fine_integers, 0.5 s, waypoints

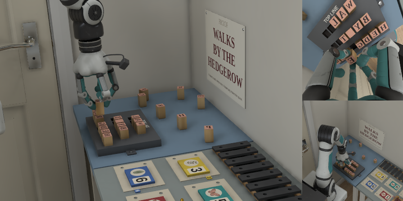R 425 136 94, 1 0 -100, -98 20 -1, 16, tips 0 -23 147, 26 -9 108, 7 10 147, -7 10 146, -26 -8 108. Camera 107 -1126 559, 33 88 -34, 93 -37 -6
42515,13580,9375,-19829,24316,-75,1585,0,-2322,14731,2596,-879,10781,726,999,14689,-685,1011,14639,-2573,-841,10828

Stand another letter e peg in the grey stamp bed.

42216,12836,8175,-20662,23613,-165,129,0,-1397,14311,2606,-887,10796,392,309,14293,-308,338,14213,-2621,-836,10876
